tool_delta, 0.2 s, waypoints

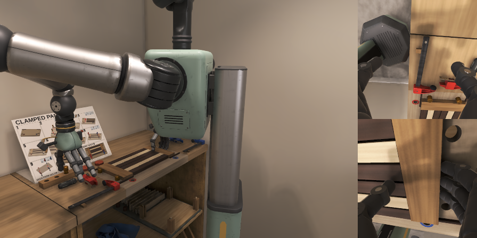R -113 522 1379, -13 97 -18, 58 22 78, 63, tips 0 -41 145, 23 40 147, 0 40 147, -23 40 147. L -368 390 797, 0 100 -1, -81 0 59, 99, tips 0 59 145, 23 -102 129, 0 -58 146, -23 -102 129. Base. Camera 1413, 0 24 97, 100 -1 0

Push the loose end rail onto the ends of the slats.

R502496489496501509497t500500500i500497500m500497500r500496500 L500500500500500500501t500500500i500500500m500500500r500500500 B500500500
